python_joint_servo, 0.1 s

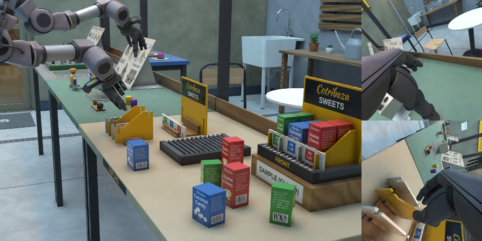R joints -31 5 120 33 -47 -89, 330 -239 111, 53 -22 -82, 38 93 0, 22, tips 15 28 125, 22 66 126, 5 65 125, -11 40 67, -27 38 60. L joints 32 -13 74 147 64 -139, 687 98 252, 23 -4 -97, -83 -54 -17, 96, tips 15 12 123, 26 -105 124, 5 -106 125, -16 -106 122, -40 -102 103. Torso joints 652. Base. Camera -611 -1488 460, 68 69 -25, 71 -70 1
right.servo_j([-0.543, 0.095, 2.096, 0.581, -0.824, -1.549])
right.gripper.move(0.022)
right.move_thumb(0.015, 0.028, 0.125)
right.move_index(0.022, 0.066, 0.126)
right.move_middle(0.005, 0.065, 0.125)
right.move_ring(-0.011, 0.040, 0.067)
right.move_little(-0.027, 0.038, 0.060)
left.servo_j([0.551, -0.224, 1.299, 2.566, 1.110, -2.424])
left.gripper.move(0.096)
left.move_thumb(0.015, 0.012, 0.123)
left.move_index(0.026, -0.105, 0.124)
left.move_middle(0.005, -0.106, 0.125)
left.move_ring(-0.016, -0.106, 0.122)
left.move_little(-0.040, -0.102, 0.103)
torso.move(0.652)
base.move(0.000, 0.000, 0.000)

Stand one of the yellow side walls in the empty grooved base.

right.servo_j([-0.531, 0.099, 2.075, 0.589, -0.814, -1.554])
right.gripper.move(0.019)
right.move_thumb(0.015, 0.031, 0.125)
right.move_index(0.022, 0.063, 0.126)
right.move_middle(0.005, 0.063, 0.125)
right.move_ring(-0.011, 0.040, 0.066)
right.move_little(-0.027, 0.037, 0.060)
